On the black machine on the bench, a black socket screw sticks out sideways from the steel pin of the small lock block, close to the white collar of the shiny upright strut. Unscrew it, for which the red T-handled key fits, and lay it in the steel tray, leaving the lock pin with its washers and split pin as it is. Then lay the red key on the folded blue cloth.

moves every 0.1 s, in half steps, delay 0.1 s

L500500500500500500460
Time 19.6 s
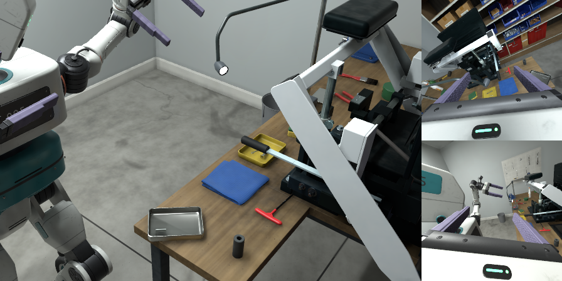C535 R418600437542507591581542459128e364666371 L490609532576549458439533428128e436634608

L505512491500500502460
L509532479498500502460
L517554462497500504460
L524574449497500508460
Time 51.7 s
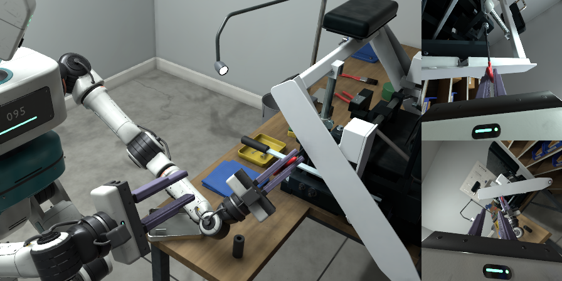C535 R496637405569507572531588463036e386663384 L560656458572437527433446551010e464685497

L501500496503498506500
L497500490
L490500487
L493500489
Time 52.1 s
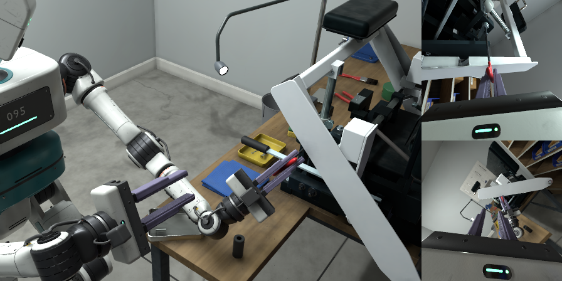C535 R496637405569507572531588463036e386663384 L560656457574438527434443550010e463686497

hold
hold
hold
L504506498510502515500
L505508495520504528500
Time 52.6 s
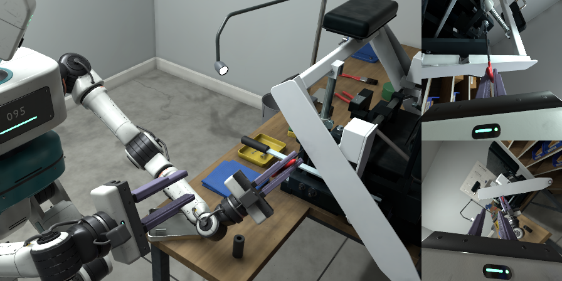C535 R496637405569507572531588463036e386663384 L559656456574438527434443550010e463685496

L506508497522504532500
L505508495524504531500
L505512493531504540500e491534541
L505516495539506554500e501522544
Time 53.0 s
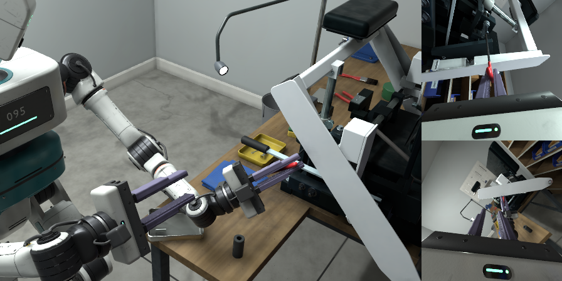C535 R496637405569507572531588463036e386663384 L561658455587454516451423541010e462696508

L503520496546508561500e506508532
L499524494550510562500e509494511
L496526497552512564500
L492530501557512570500
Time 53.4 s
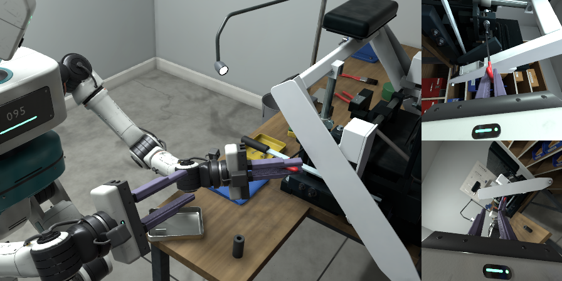C535 R496637405569507572531588463036e386663384 L562662455600492502492401514010e462699514

L484532504562514575500e530436450
L477532507566518577500
L473528511566518577500
L472522518563518571500
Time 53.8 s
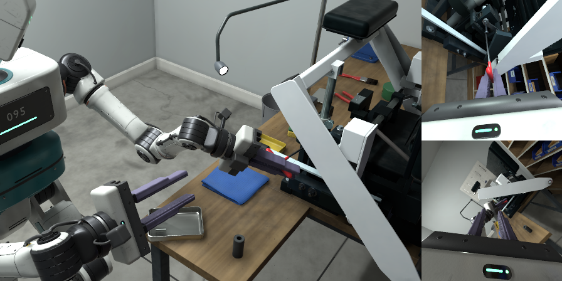C535 R496637405569507572531588463036e386663384 L559668455592539499537411475010e469686506

L472514520558516561500
L482508514537510538500
hold
L500502502500502502500
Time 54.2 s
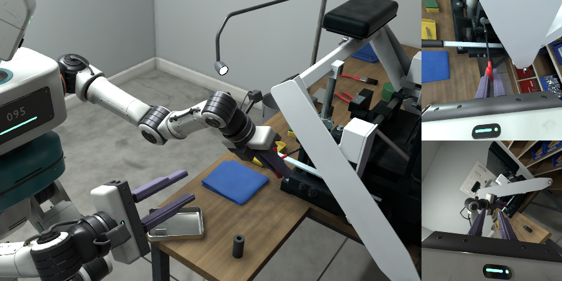C535 R496637405569507572531588463036e386663384 L554672459564575516566457438010e473663497

hold
hold
hold
L506498499
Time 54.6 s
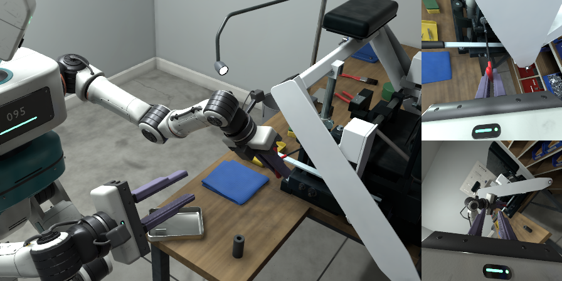C535 R496637405569507572531588463036e386663384 L553672459562577516566460436010e473663497

L512498501502500498500
L510498501
L504500503
L500502504
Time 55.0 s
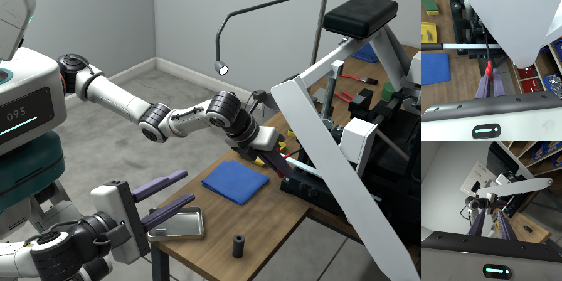C535 R496637405569507572531588463036e386663384 L555672459563576517566460436010e473662497

L499504504
L499504504
L499504504
L500500504
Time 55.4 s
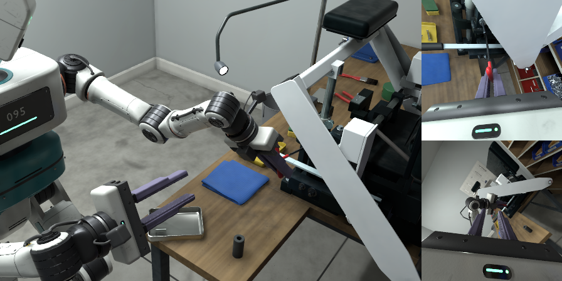C535 R496637405569507572531588463036e386663384 L555672460563576517565460436010e474664497

L502496502
L500494504
L501496506502498500500
L506502503505492495500
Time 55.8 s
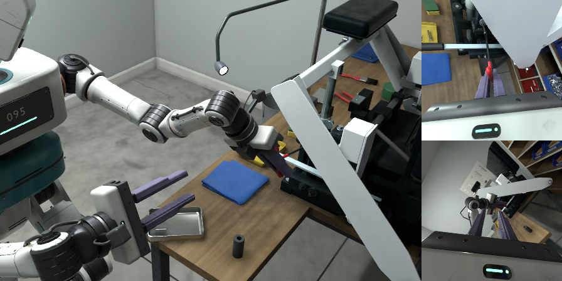C535 R496637405569507572531588463036e386663384 L555672460563576517565460436010e474663497

L514508498509484493500
L518510496509484493500
L518510498509484493500
L518510498507486493500
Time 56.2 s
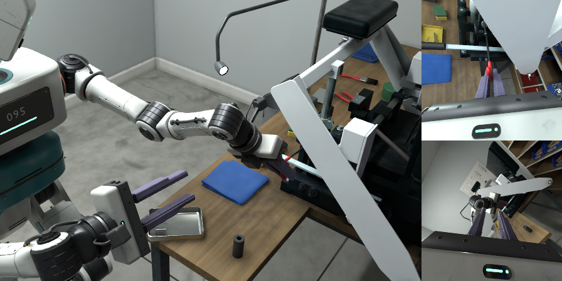C535 R496637405569507572531588463036e386663384 L557674460563572528570461440010e472659494

L516508498505490493500
hold
L504502501
L502500502500500500500
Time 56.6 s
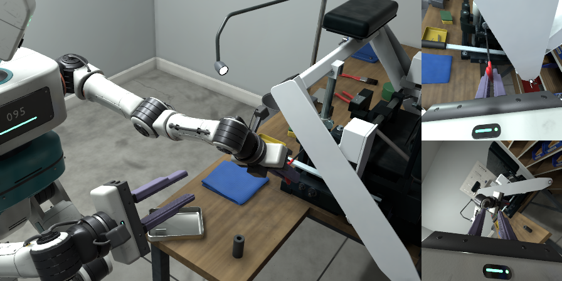C535 R496637405569507572531588463036e386663384 L559675459564568535573461444010e470654489

hold
hold
L508496497488502483500
L513492492476502469500
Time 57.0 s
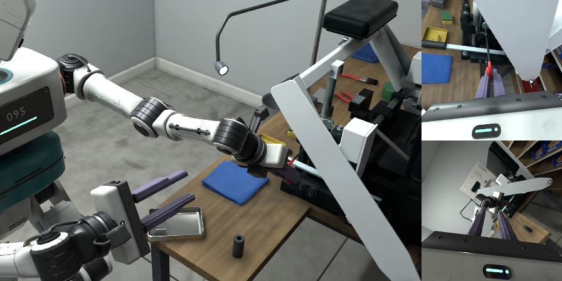C535 R496637405569507572531588463036e386663384 L560675459565568535572459444010e470653489

L515492492471502461500
L515488490467502458500
L517480490455502445500
L519472490445500430500
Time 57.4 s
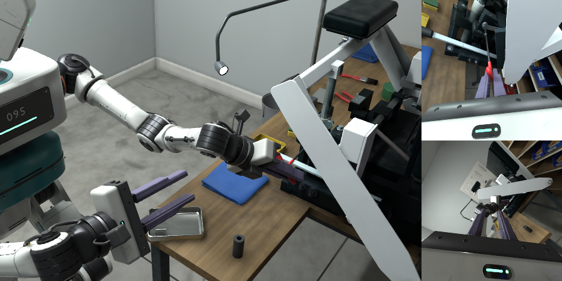C535 R496637405569507572531588463036e386663384 L562673457583551521555429457010e471672498

L517466492440500423500
L511462495438502421500
L504462500440502423500
L500464504443502426500
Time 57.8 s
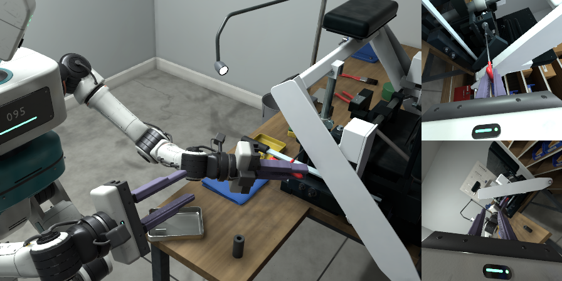C535 R496637405569507572531588463036e386663384 L565666455600504508505400495010e467691510

L497466506443500430500
L493468511445500432500
L489474511452502441500
L491482511465502458500
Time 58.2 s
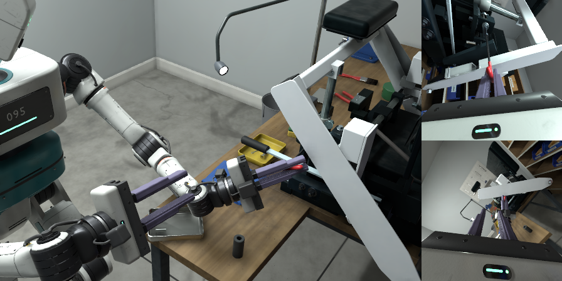C535 R496637405569507572531588463036e386663384 L564659456590459515456416531010e465695511

L493486509474500469500
L495488509476500473500
L495490509477500475500
L495490509477500475500
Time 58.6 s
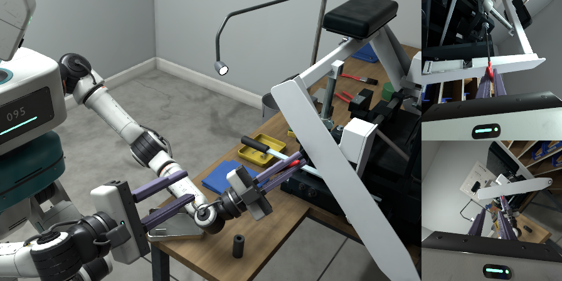C535 R496637405569507572531588463036e386663384 L562657457578442523439435545010e465689504

L495492509481502480500
L497494504491502493500
L498498498498500502500
L495498493500500502500
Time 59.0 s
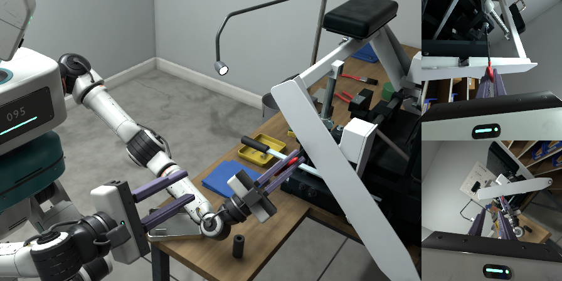C535 R496637405569507572531588463036e386663384 L561656458573437528433445550010e464682495

L493500489502500504500
L494502487510502515500
L496504486515502524500
L503506496517502526500
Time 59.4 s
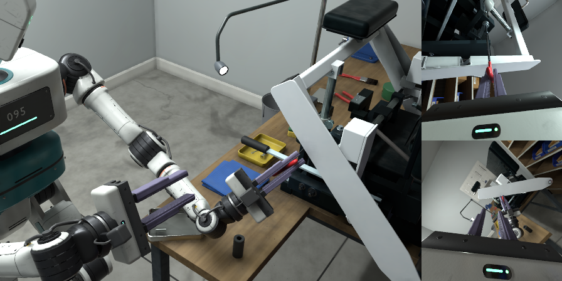C535 R496637405569507572531588463036e386663384 L560656456578442524438437548010e464686499

L506508497519504526500
L505508495521504526500
L505512495527504537500
L507518493539506554500e496522537
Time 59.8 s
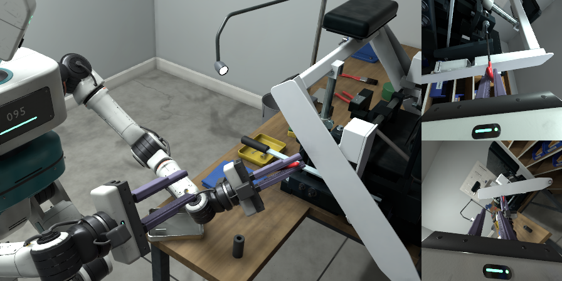C535 R496637405569507572531588463036e386663384 L562658455589457515455419538010e464694509

L503522496548508563500e501510528
L500524496552510564500e509494511
L496528497555512568500e519474492
L492530499559514571500e529452476
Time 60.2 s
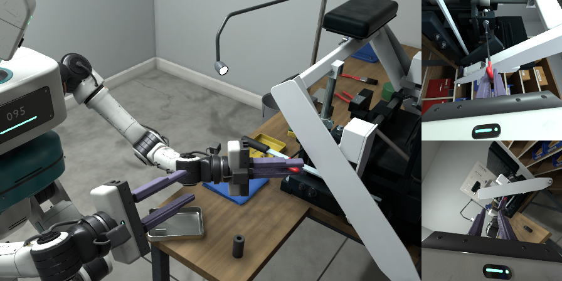C535 R496637405569507572531588463036e386663384 L562663455600500501500400507010e464697515

L486532502561514573500e536430461
L481530506561516571500
L475526513563516571500
L470520520563518571500
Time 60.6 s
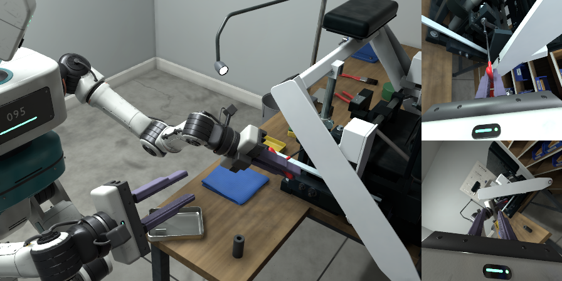C535 R496637405569507572531588463036e386663384 L559669456586551502548421462010e471683508

L466514520558516563500
L478508515535510538500
L493502505
hold
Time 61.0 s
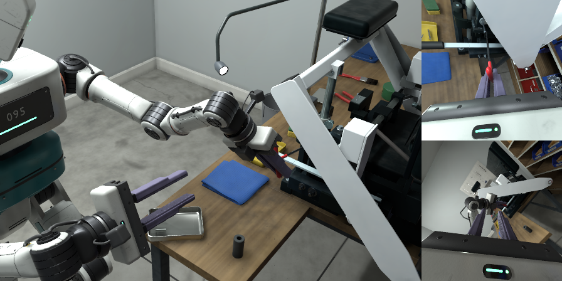C535 R496637405569507572531588463036e386663384 L554672459562576517566460436010e475662499

hold
hold
L504500501500500502500
L506502501500498504500
L506500501
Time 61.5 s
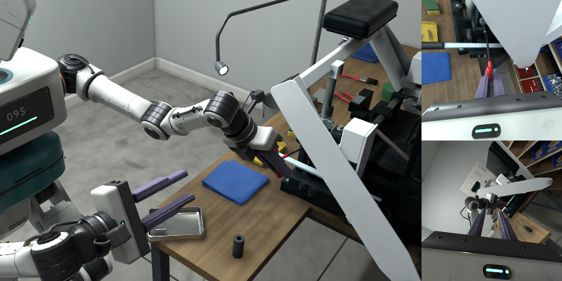C535 R496637405569507572531588463036e386663384 L554672459562576517566461436010e475661499

L504498501
L502500504
L500504504
L499506506
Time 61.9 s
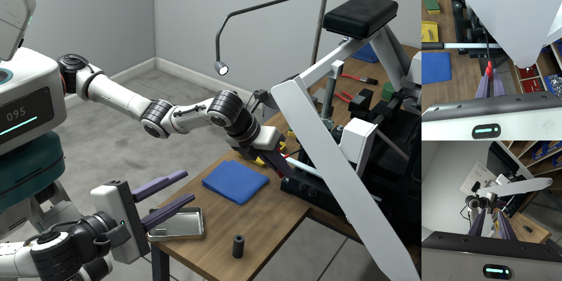C535 R496637405569507572531588463036e386663384 L555672459561577517567461437010e475660498

hold
L500500504
L500496504
L499494504
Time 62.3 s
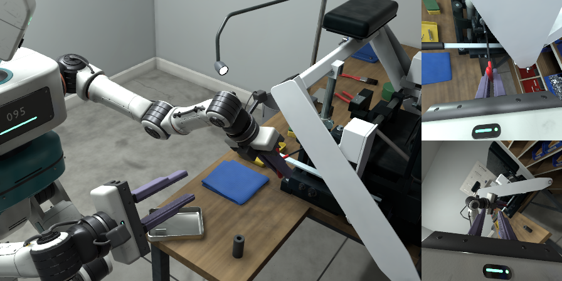C535 R496637405569507572531588463036e386663384 L555672460562577517566461436010e475661499

L501496506502498498500
L506502503505492495500
L514508498509486493500
L518512496509484493500
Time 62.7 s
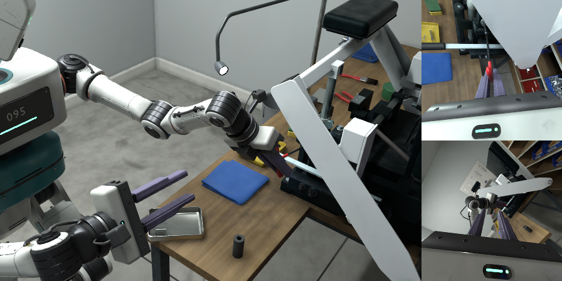C535 R496637405569507572531588463036e386663384 L555672460562576520568461437010e475660498

L518512498509484491500
L518510498507486493500
L514508498505490495500
L508504501504494498500
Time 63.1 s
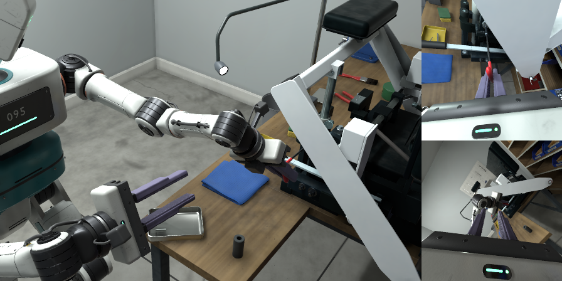C535 R496637405569507572531588463036e386663384 L558675460563571532572462442010e471654491

hold
hold
L502500502
hold
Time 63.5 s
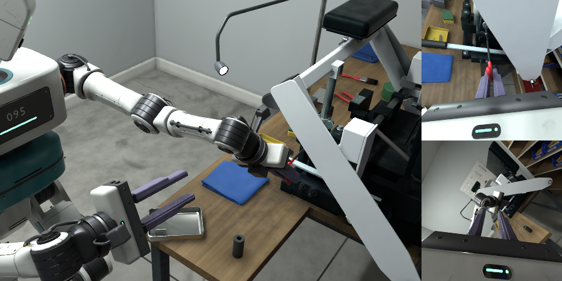C535 R496637405569507572531588463036e386663384 L559675459562569536574462445010e470651489

hold
L508498497488502485500
L513494494478502468500
L513492494475502463500
L513488492473502463500
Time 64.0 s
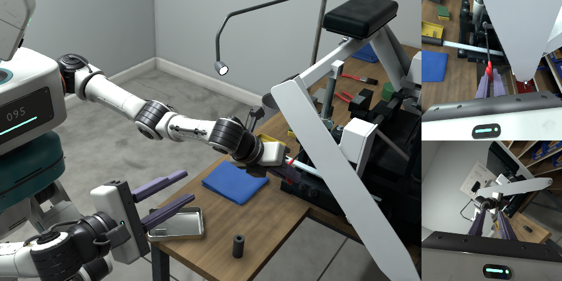C535 R496637405569507572531588463036e386663384 L560675458570564530569450448010e472660494

L517482490464502452500
L519476490450502436500
L517468492442502424500
L513464494438500421500
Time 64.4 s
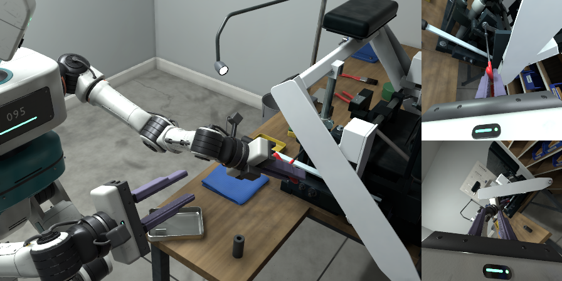C535 R496637405569507572531588463036e386663384 L563671456590541516544417465010e472678505

L508460499438500421500
L502462504440500423500
L497464508440500425500
L493466511443500426500
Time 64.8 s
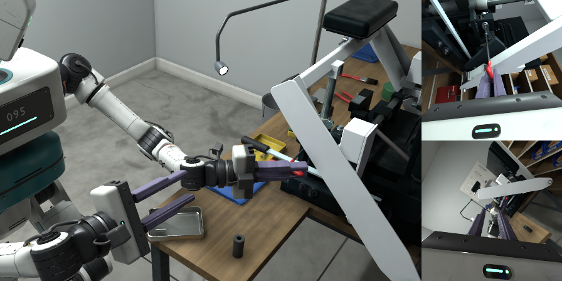C535 R496637405569507572531588463036e386663384 L565665455600497508497400501010e468693515

L490472513448500436500
L491478511462500452500
L493486511472500467500
L493488511477500475500
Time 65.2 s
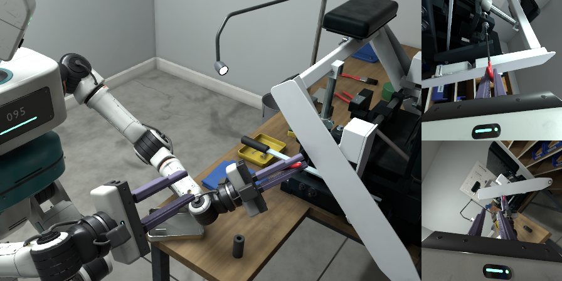C535 R496637405569507572531588463036e386663384 L563658456587454517451421536010e466691509

L493490511477500475500
L495492511477500475500
L495492509479500478500
L497494504489500489500
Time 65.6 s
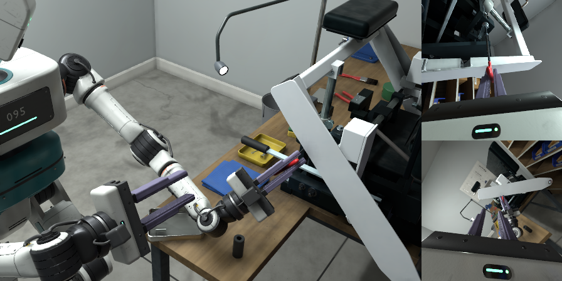C535 R496637405569507572531588463036e386663384 L561656458575439526435441548010e465685499

L498498500498500500500
L495500495
L493500491500500504500
L495502489508502513500
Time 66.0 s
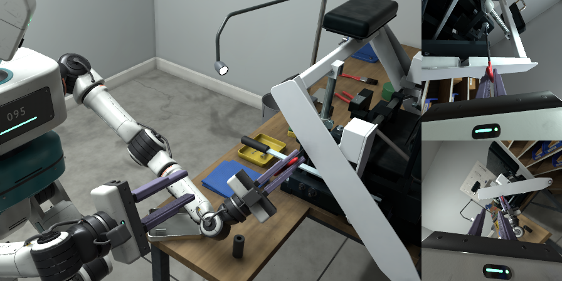C535 R496637405569507572531588463036e386663384 L561656458573437528433445550010e465682495

L499506490515502522500
L505508495519502526500
L505506495521502526500
L505506495521504526500
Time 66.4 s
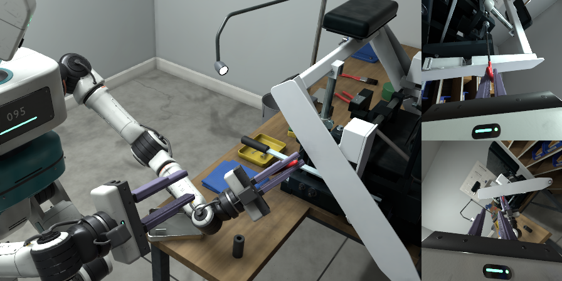C535 R496637405569507572531588463036e386663384 L561657456582446522443431545010e466690505

L505510495525504535500e503520544
L507518495537506552500e503518544
L505522495548508565500e504510536
L500526496555510568500e512494517
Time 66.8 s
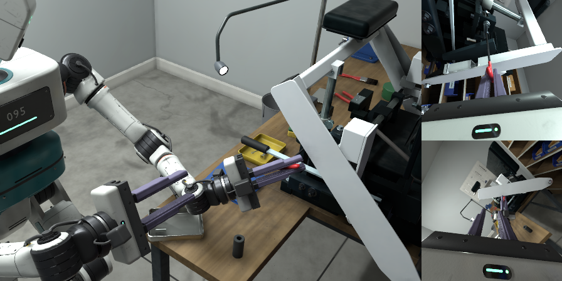C535 R496637405569507572531588463036e386663384 L562659455595469510468410530010e466695515

L496528497557512570500e522472497
L492532499559514573500e530450480
L486532502561516573500
L481530506563516573500
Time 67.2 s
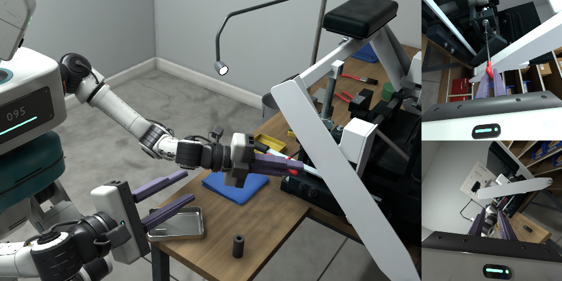C535 R496637405569507572531588463036e386663384 L562665455598520499520402490010e470690515

L475526513563516573500
L470520518559516569500
L468514520554516562500
L477508513535510540500
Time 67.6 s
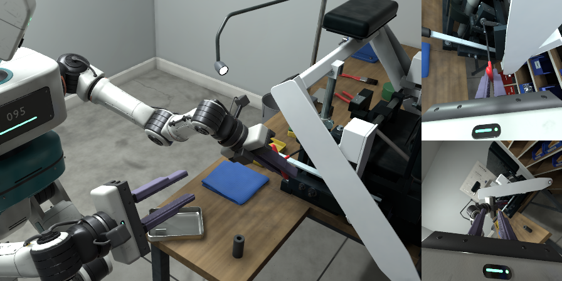C535 R496637405569507572531588463036e386663384 L558670457578562507557434452010e476669505

L491502505514504514500
hold
L500500502500500500500
L500500500
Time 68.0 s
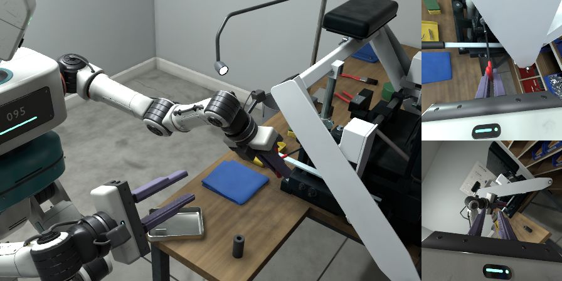C535 R496637405569507572531588463036e386663384 L554672459562577517567461436010e476660500

hold
hold
L504500500
L506500499
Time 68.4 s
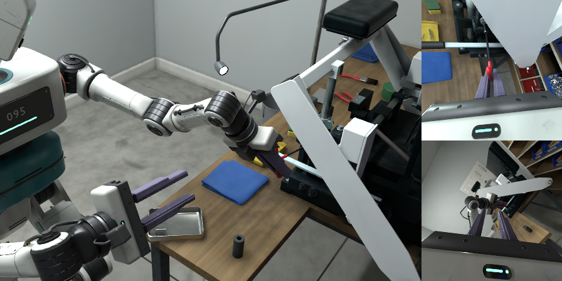C535 R496637405569507572531588463036e386663384 L554672459562577517567461436010e476660500

L506498501
L506498503
L502500504
L500504504
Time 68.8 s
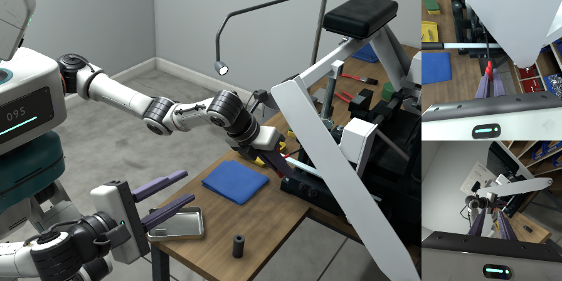C535 R496637405569507572531588463036e386663384 L555672459561577517567461436010e476659500

L499506506
hold
L500502504
L502496504
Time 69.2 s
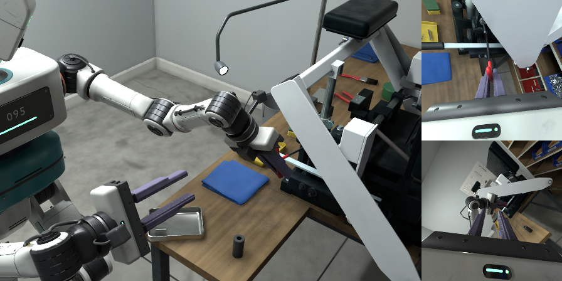C535 R496637405569507572531588463036e386663384 L554672460562577517566461436010e476660501

L501494506
L499494506500498500500
L505502505506492497500
L514510500509486493500
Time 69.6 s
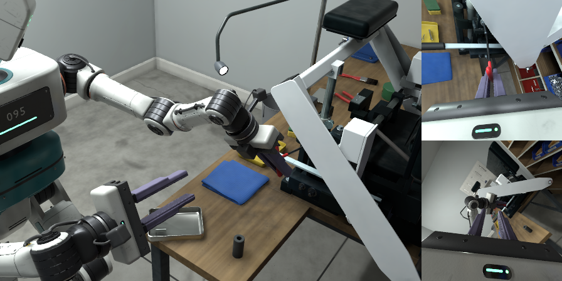C535 R496637405569507572531588463036e386663384 L554672460561577518567461437010e476660501

L518512498509482491500
L518510498509482493500
L518510498507486493500
L516508500507488493500
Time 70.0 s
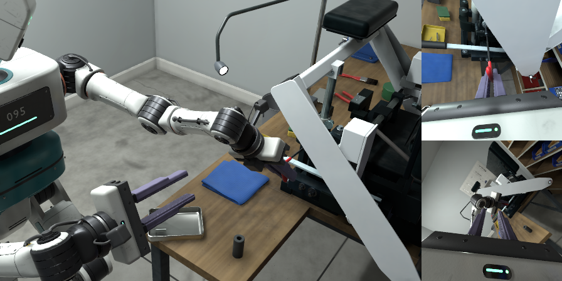C535 R496637405569507572531588463036e386663384 L558674459562572531572462442010e473655494

L510506501
hold
hold
L502500504500500500500
hold
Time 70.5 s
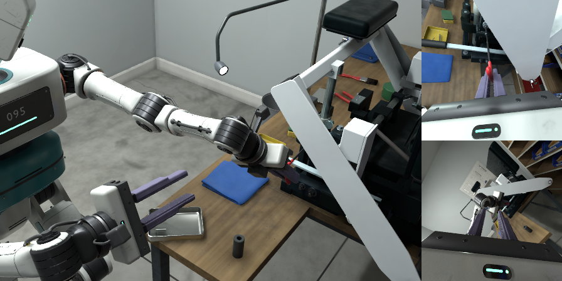C535 R496637405569507572531588463036e386663384 L559675459563569536574462445010e471650490

L502500502
L508498499491500489500
L511494495481502474500
L513494494476502467500
L513490494474502465500
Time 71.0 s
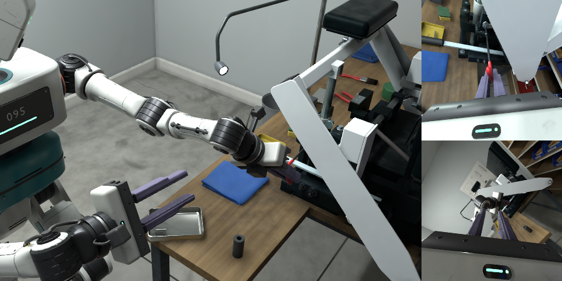C535 R496637405569507572531588463036e386663384 L560675458569565531570452447010e473658494

L515486492469502458500
L519478490454502439500
L519470490445500426500
L515464494440500421500
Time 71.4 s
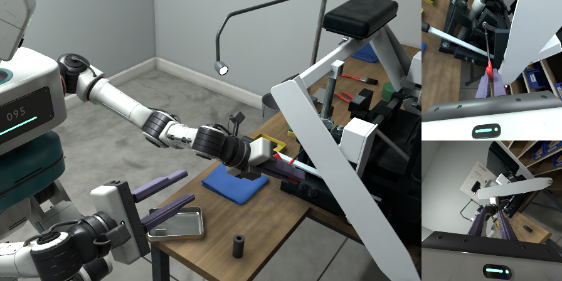C535 R496637405569507572531588463036e386663384 L563673457584550520553426459010e474675506

L510460497438500421500
L504460501438500421500
L499462506438500421500
L493464511440500425500
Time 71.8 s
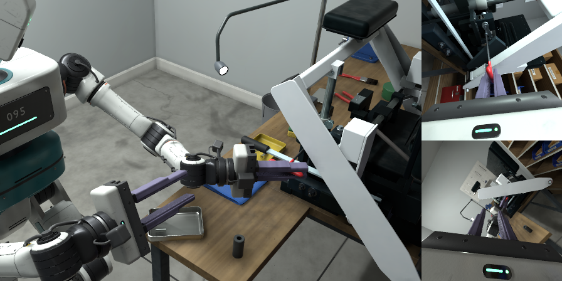C535 R496637405569507572531588463036e386663384 L565664455599494508494400504010e470690516

L490470513445500432500
L492478513459500449500
L493484511472500465500
L495488511477500475500
